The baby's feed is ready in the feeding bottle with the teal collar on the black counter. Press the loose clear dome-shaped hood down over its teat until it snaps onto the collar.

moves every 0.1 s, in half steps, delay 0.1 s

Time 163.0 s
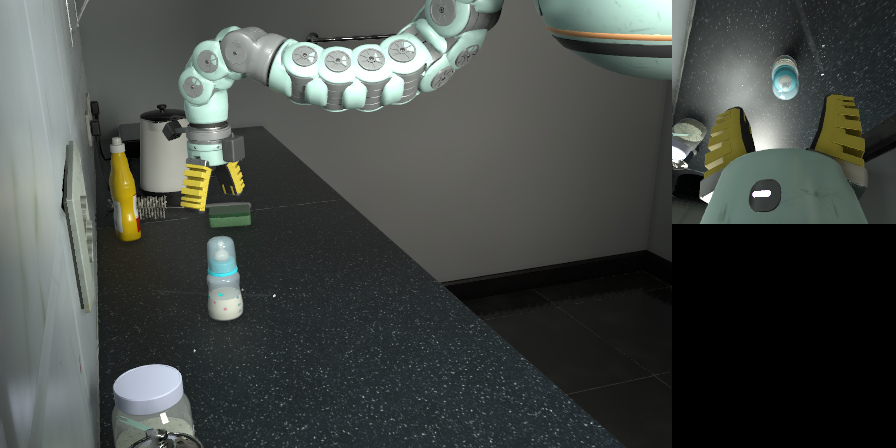C519 R449586529500600500545500589071e488536518

hold
hold
hold
hold
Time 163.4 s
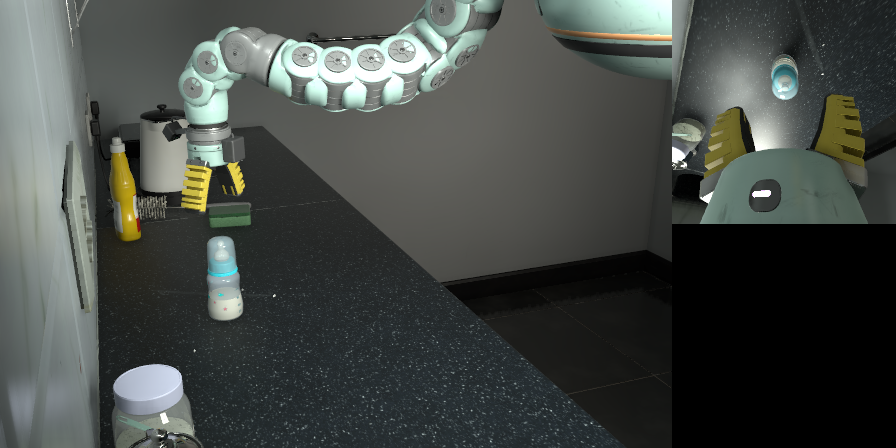C519 R449587529500600500545500589071e487536518

hold
hold
hold
hold
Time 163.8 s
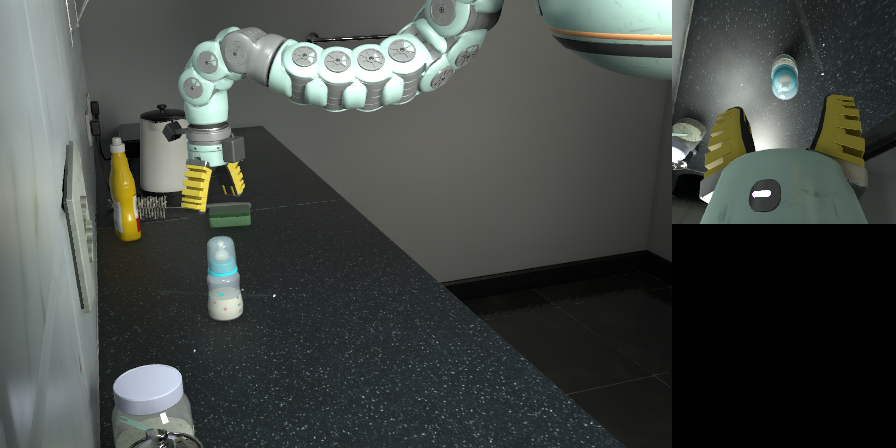C519 R449587529500600500545500589071e487536518

done
